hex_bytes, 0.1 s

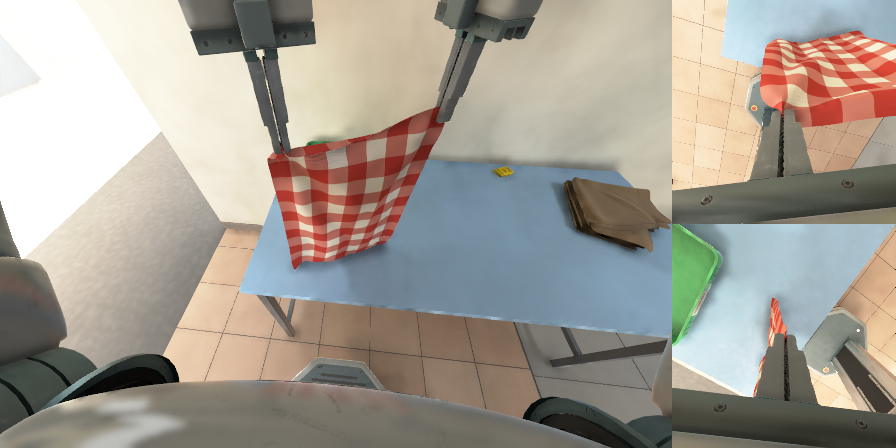R 194 198 407, 1 100 0, 33 0 -95, 2. L -86 199 313, 4 99 -13, 95 0 32, 2. Base. Head 5 52. Camera 699, 0 79 61, 100 0 0

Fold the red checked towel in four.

8027FC78A800800800FFF7F380178F800800800FFF800800800800800
